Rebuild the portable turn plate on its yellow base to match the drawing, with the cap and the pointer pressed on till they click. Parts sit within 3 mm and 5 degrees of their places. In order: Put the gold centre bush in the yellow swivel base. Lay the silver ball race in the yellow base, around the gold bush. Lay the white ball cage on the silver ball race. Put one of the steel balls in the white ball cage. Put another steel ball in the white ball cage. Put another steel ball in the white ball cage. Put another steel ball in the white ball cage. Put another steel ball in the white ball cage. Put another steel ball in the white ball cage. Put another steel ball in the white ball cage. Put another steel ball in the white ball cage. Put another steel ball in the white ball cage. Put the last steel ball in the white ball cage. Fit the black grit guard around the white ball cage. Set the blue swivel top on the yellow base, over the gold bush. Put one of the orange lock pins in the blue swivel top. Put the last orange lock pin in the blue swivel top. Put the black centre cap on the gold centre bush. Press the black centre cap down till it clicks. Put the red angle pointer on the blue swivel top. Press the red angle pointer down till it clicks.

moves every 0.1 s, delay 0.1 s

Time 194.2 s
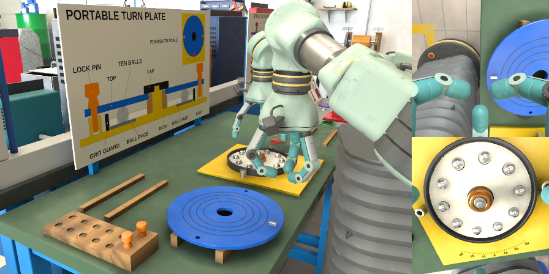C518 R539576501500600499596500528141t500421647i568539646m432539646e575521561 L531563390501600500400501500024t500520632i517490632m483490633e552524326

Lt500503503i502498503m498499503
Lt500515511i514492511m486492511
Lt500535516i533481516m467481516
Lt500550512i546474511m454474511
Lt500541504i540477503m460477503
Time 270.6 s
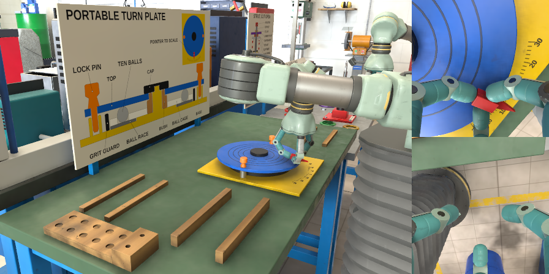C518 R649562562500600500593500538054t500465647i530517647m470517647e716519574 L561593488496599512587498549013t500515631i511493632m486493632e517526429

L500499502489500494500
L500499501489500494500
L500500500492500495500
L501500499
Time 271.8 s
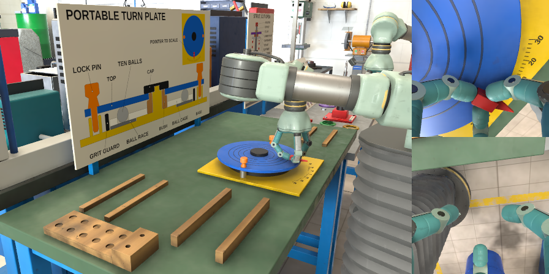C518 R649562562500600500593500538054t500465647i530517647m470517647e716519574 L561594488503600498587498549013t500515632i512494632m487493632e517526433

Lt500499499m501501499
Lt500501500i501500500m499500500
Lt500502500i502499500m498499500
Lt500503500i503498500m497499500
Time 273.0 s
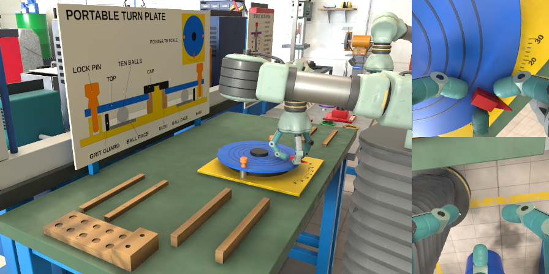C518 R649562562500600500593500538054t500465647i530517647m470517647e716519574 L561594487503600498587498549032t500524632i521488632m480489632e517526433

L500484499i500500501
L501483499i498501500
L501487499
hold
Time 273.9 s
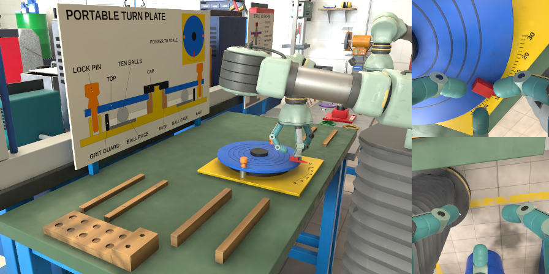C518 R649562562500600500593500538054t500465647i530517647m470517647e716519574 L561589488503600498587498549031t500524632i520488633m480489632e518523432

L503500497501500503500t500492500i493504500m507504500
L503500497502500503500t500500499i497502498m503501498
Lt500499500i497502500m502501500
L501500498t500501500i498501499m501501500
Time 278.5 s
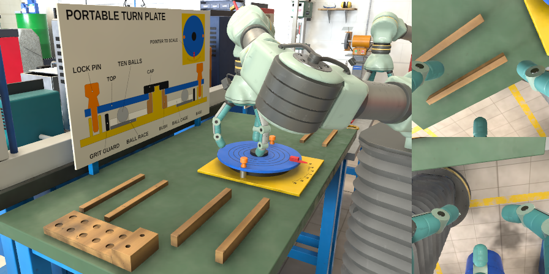C518 R648562562500600500593500538054t500465647i530517647m470517647e716519574 L520563436500600500555500583088t500553647i545474647m455474647e528522368

hold
L501499500
done
